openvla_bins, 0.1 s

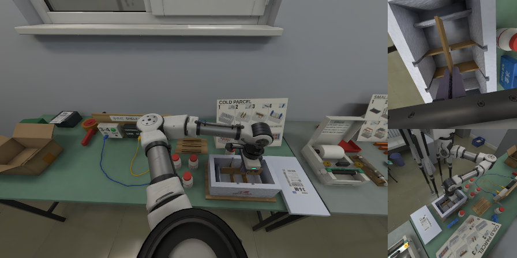R 219 179 580, 1 72 70, 4 -70 72, 3. Base. Camera 662, 0 -72 -70

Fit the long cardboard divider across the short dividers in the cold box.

128 133 133 128 128 128 0 128 128 128
